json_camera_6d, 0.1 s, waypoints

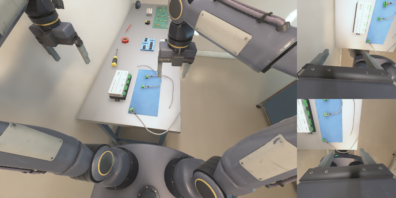R 89 -96 465, 0 55 84, 100 2 -2, 82. L -289 -152 454, 0 55 84, 99 11 -7, 110. Camera 1472, 0 -54 -84
{"right": {"position": [0.089, -0.096, 0.465], "rotation": [0.030, -0.836, 0.548, 1.000, 0.025, -0.017], "gripper": 0.082}, "left": {"position": [-0.289, -0.152, 0.454], "rotation": [0.130, -0.831, 0.541, 0.991, 0.109, -0.072], "gripper": 0.110}}

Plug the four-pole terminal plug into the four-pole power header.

{"right": {"position": [0.078, -0.099, 0.488], "rotation": [-0.054, -0.835, 0.547, 0.999, -0.046, 0.029], "gripper": 0.068}, "left": {"position": [-0.290, -0.152, 0.454], "rotation": [0.130, -0.831, 0.541, 0.991, 0.109, -0.071], "gripper": 0.110}}
